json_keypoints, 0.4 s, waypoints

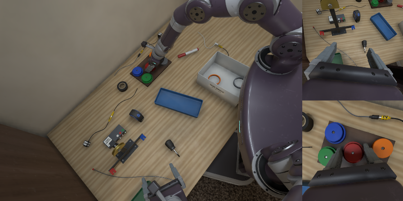R 595 -287 33, 49 0 -87, 1 -100 0, 66. L 379 283 221, 46 -51 -73, -76 -65 -3, 94. Base. Camera 321 277 842, 23 -38 -90, -96 -26 -14
{"right": {"points": [536.4, -287.1, 137.1, 595.0, -243.9, 32.6, 595.9, -329.5, 32.8]}, "left": {"points": [324.2, 343.8, 309.0, 335.7, 246.3, 219.5, 422.5, 320.1, 222.9]}, "base": [0.0, 0.0, 0.000]}

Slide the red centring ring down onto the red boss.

{"right": {"points": [538.3, -286.8, 151.4, 596.0, -236.1, 46.3, 597.0, -336.7, 46.5]}, "left": {"points": [324.8, 344.1, 308.9, 336.3, 246.7, 219.4, 423.2, 320.4, 222.8]}, "base": [0.7, 0.0, 0.001]}
